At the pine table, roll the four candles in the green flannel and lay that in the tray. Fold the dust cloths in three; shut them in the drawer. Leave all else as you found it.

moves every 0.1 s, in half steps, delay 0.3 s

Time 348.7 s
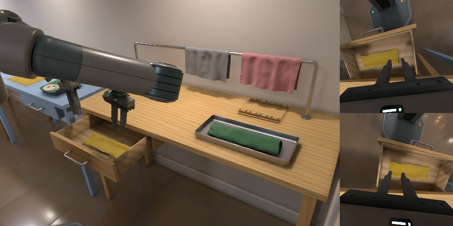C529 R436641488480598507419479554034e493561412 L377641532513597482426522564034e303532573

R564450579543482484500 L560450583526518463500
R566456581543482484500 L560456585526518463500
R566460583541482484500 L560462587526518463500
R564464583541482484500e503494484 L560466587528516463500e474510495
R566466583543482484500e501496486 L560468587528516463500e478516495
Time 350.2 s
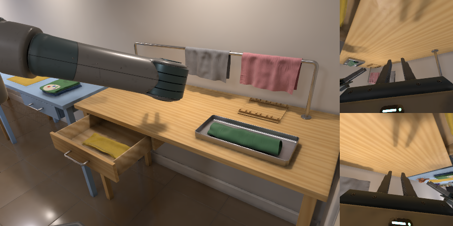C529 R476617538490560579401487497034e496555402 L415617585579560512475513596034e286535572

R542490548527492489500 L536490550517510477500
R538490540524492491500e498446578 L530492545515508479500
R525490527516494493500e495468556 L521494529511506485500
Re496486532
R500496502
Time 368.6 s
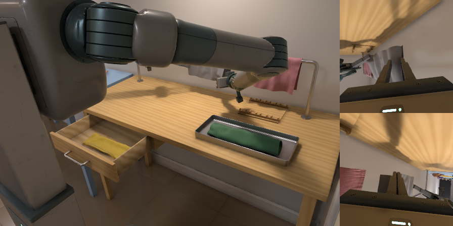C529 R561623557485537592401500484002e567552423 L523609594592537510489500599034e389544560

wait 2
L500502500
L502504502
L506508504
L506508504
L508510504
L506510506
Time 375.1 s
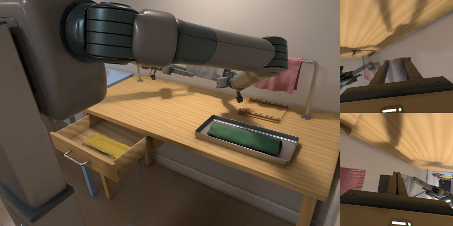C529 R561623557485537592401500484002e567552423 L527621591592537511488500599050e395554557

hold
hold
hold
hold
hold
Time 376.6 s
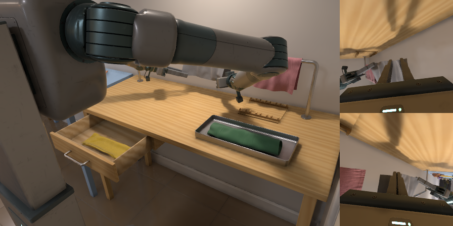C529 R560623557485537592401500484002e567552423 L519622589592537511488500599028e385556557

L498496500500500500495
L496496500
L494496502500500500495
L492496502
L492496502500500500495
L494496502
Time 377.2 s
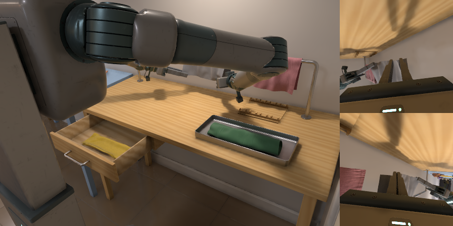C529 R561623557485537592401500484002e567552423 L519622589592537511488500599018e386556557

L494496500500500500496
hold
L496496498500500500497
hold
L498498498500500500497
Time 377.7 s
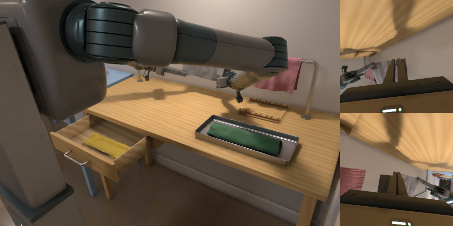C529 R561623557485537592401500484002e567552423 L518621590592537511488500599008e385555558

hold
hold
L498498498502500500505
R494490492496502500500 L494490490500500502500
R487478485492504502500 L485480481496498506500
R477460473484506505500 L476464467490494510500
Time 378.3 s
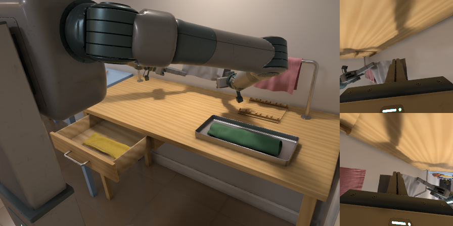C529 R561623557485537592401500484002e567552423 L518621590592537511488500599002e385555558

R466442462480508507500 L466450456487492517500
R462428456474510509500 L461440446483490521500
R462420452471512511500 L461428446481488525500
R466414454469514514500 L463426448477488529500
R466414458467514514500 L468424453477486531500
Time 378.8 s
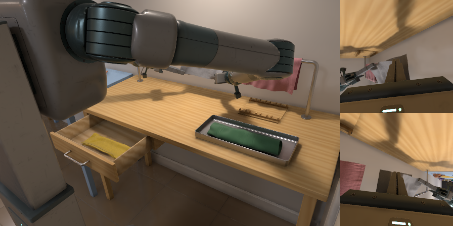C529 R558618554487543589401497487002e570553416 L515617586590542512485503599002e379551559

R468418461465514514500 L470424457476486533500
R470420463463514514500e509452516 L470424459476486533500e528362505
R470422461463514514500e509424528 L470422459476486533500e530370499
R470424461463514514500e506420532 L470426459476486533500e528382491
R470426461465516514500e504412538 L470426459478486533500
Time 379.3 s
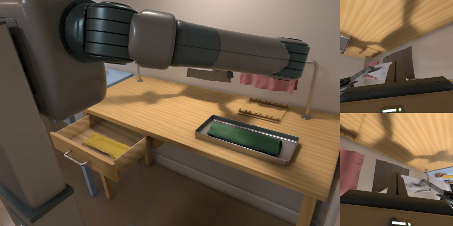C529 R551602545491561579401486499002e573548409 L508602577579560513474514596002e376528563

R468430459463516514500 L470430457478484533500
R468434459463516514500 L470432457478484533500
R468436459463514514500 L470436455477484531500
R468438457465514514500 L468438453477486531500
R466440458465514514500 L466442456475486531500
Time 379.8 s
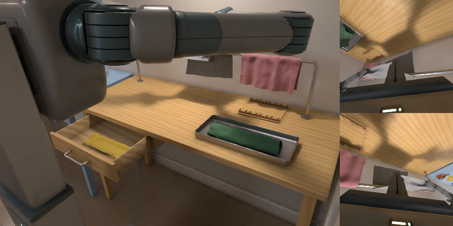C529 R546586537492578562404478515002e575533414 L502587569562578509460522589002e380504562

R464442454465516514500 L466444454475486531500
R462446452463516514500 L466446452475484531500
R460450450463516514500 L463450448477484531500
R459456446463516514500e484456535 L459456444477484531500e529462485
R455462442465514514500e485462529 L455462442477486531500
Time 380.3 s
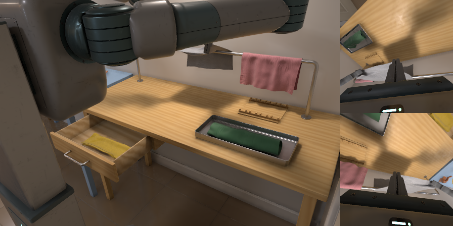C529 R539574529489591541408475531002e573520420 L495574560542591500445525580002e384492559

R453470438465514514500e487466523 L453468438477486531500
R451474434465514514500e487478525 L449474432477486531500
R449480430463516514500e489484521 L449480430477486531500
R449482432465516514500e489478519 L449484432477486531500
R455486440469512512500e491480514 L455486440481488527500
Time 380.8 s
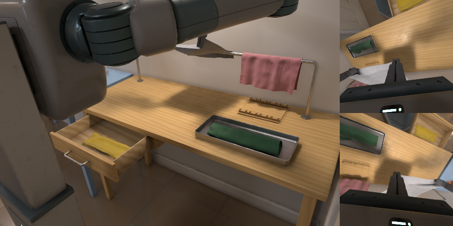C529 R531565518483597518415476547002e570511426 L487566549522597488431524569002e388484556

R464490454476510509500e492482510 L464488454485490521500
R479492471e494492510 L477492471491494512500
hold
R496498494
hold
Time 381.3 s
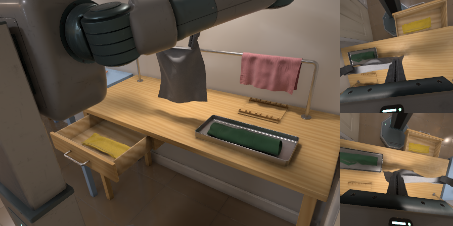C529 R521562505475597497422482560002e569506428 L478562536504597475421519559002e391481554

hold
hold
hold
hold
hold
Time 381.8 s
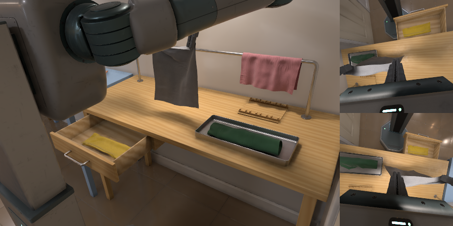C529 R520562504474596495423482562002e569506428 L477562535502596473420518557002e391481554

hold
hold
hold
hold
hold
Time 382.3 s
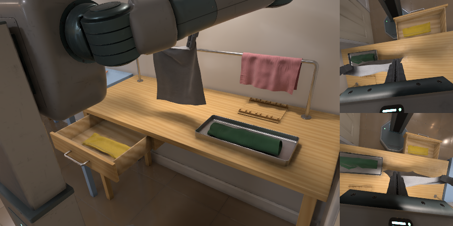C529 R520562504474596495423482562002e569506428 L477562535502596473420518557002e391481554

hold
hold
B500501500
B496506500
B491515500
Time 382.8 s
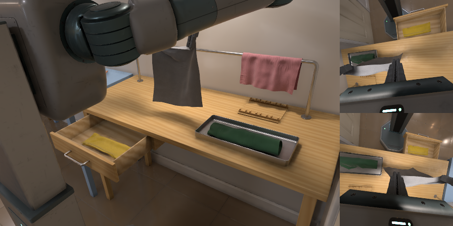C529 R520562504474596495423482562002e569506428 L477562535502596473420518557002e391481554

B484527500
R488494499498500498500 B478537500
B472546501
B469552501
B466556501
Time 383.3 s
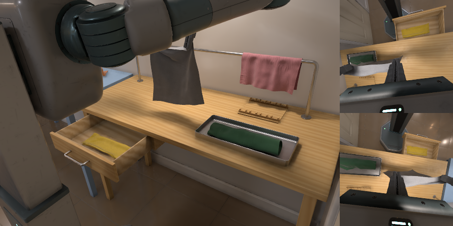C529 R515562504473596495424481562002e562506429 L472562535502596473420517557002e385480555

B465558500
B465559501
B466557501
B468553501
B471547501
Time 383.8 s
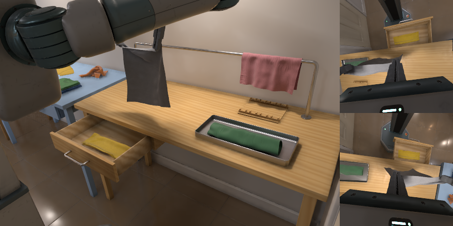C529 R482562508474596494423483562002e531506433 L439562539503596473420518557002e354481558

B476540501
B482530500
B489520500
B495509500
hold
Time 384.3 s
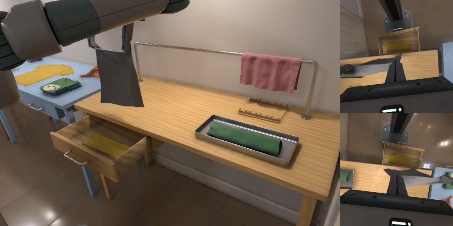C529 R451561511474596494423483561002e501506436 L408562542503596473420519557002e323481561

hold
hold
hold
hold
hold
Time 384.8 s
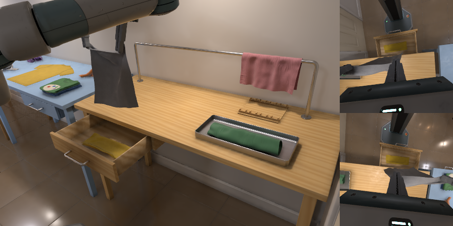C529 R447562512474596494423483561002e495506437 L403562543502596473420518557002e318481562

hold
hold
hold
hold
hold
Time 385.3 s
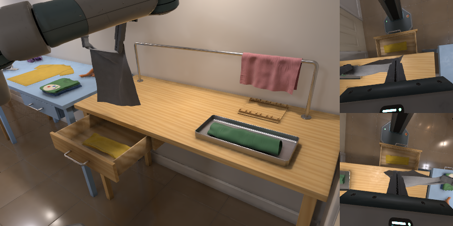C529 R446562512474596494423483561002e495506437 L403562543503596473420518557002e317481562

hold
R498498498
R498500496 L498500496
R494506490 L494506490
R485512481 L485514481
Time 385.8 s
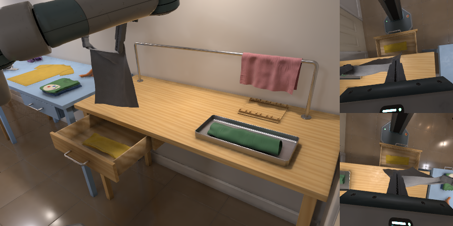C529 R446562512474596494423483561002e495506437 L403562543502596473420518557002e317481562

R476524467 L474524469
R468532457 L466532460
R464538452 L462536454
R462540450 L462540452e486508505
R464544454500500500500 L464544456
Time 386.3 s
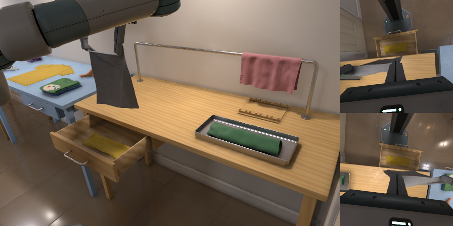C529 R444564509474596494423483561002e496507436 L401564540502596473420518557002e316481562

R468550457 L468550459
R474558467 L474558467
R481564475 L481564475
R487570485e504536496 L489570484e515534511
R494572490 L494572490e519538511
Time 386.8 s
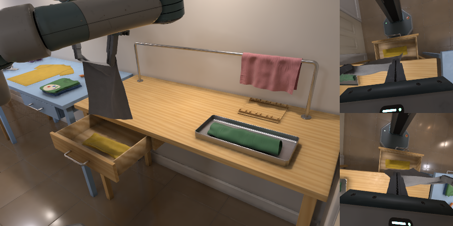C529 R437573500474596495423483561002e498512431 L394573531503596473420518557002e312483563

R496572494 L496572494e522536509
R498572496 L496572496e520540509
R498572496 L498572496e520542509
R498570498 L498570498e520544509
R498560498 L498560498e518538507
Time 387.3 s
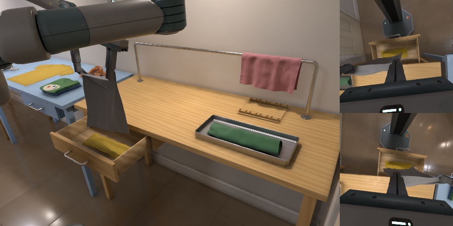C529 R435587497474596494423483561002e499519430 L392588528502596473420518557002e314490565

R498546498 L498548498e516530505
R498528498 L498528498
hold
hold
hold
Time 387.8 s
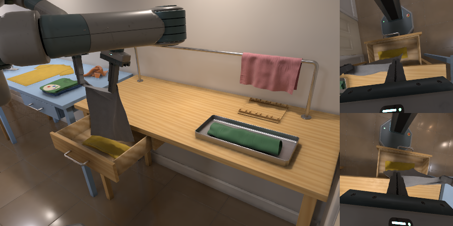C529 R434601497474596494423483561002e499527430 L392602528502596473420518557002e318497567

hold
hold
hold
R500498498
R502498500 L500498500
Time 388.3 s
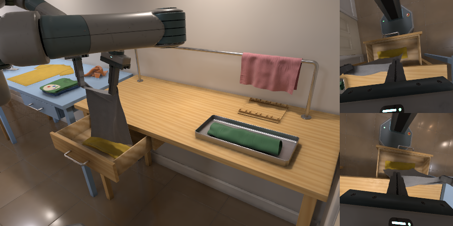C529 R434603497474596494423483561002e499528430 L392604528502596473420518557002e318498567

hold
R500498500500502500500
L498498498
hold
hold
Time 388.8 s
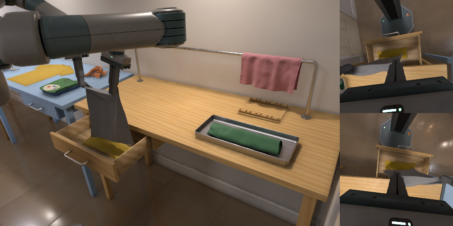C529 R434603497474596494423483561002e499528430 L392604528502596473420518557002e318498567

hold
hold
hold
hold
hold
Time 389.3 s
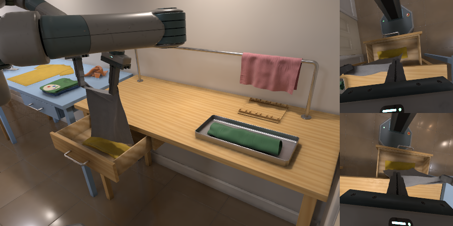C529 R434603497474596495423482562002e499528430 L392603528502596473420518557002e318498567

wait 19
R500498498 L500494500
R502496500 L500490502
R504492502 L502482504
R504490504 L502478506
R504488506 L504474506
R504490506 L502474506
R502490506 L502476506
R502492504 L502482504
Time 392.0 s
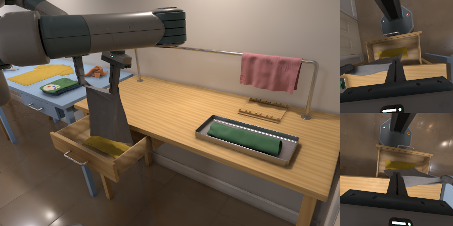C529 R435602498474596495423482562002e499528430 L392601528503596473420518557002e318497567

L500488502
hold
hold
hold
hold
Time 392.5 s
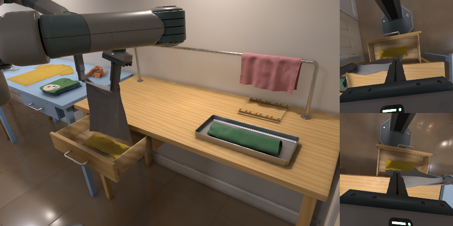C529 R436601499474596495423482562002e499527431 L393597530503596473420518557002e317495567

hold
hold
hold
hold
hold
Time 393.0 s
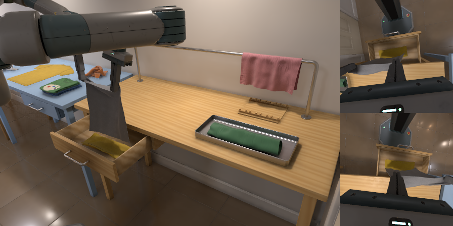C529 R436601499474596495423482562002e499527431 L393597530503596473420518557002e317495567

hold
hold
hold
hold
hold
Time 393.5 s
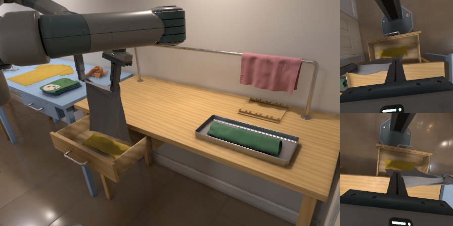C529 R436601499474596495423482562002e499527431 L393597530503596473420518557002e317495567

R498500500 L502500506
R498502504 L505502512
R500508506 L511508519
R504512508 L513512521
R504514506 L515514523e516514501
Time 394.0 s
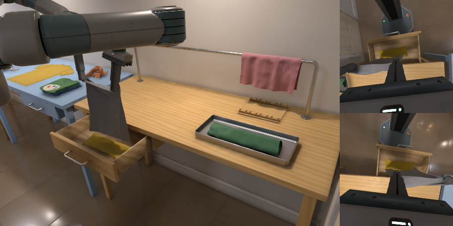C529 R436601499474596495423482562002e499527431 L393597530502596473420518557002e317495567

R504516506 L515516521e516516501
R502518504 L513518517e516516501
R502520504 L509522512e518518501
R502520502 L504522504
R500520498 L500520500
